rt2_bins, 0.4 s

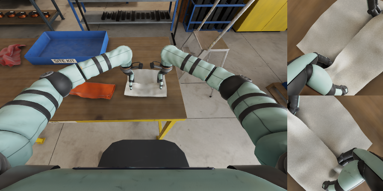R 483 -98 27, -64 2 -77, 77 2 -64, 34, tips 13 16 104, 17 63 105, 4 62 105. L 478 71 27, -64 -2 -77, -77 2 64, 34, tips 13 -16 105, 18 -62 105, 3 -63 105. Base. Head 0 55. Camera 99 0 556, 52 0 -86, 0 -100 0

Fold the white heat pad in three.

0 130 128 130 128 128 128 144 128 128 128 128 128 128 128 128 128 130 128 130 128 128 128 144 128 128 128 128 128 128 128 128 128 128 128 128 128 128
